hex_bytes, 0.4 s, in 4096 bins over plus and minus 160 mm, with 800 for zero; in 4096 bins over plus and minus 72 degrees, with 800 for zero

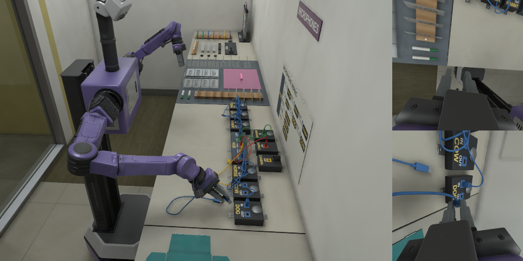R 102 846 857, 72 70 -1, 69 -70 19, 15. L -89 688 1811, 19 96 -23, -12 -21 -97, 28. Base. Camera 951, 0 54 84, 100 0 0

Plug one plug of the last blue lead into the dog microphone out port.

7A08708598027F2B4BFFF800800800800800800B46800800800
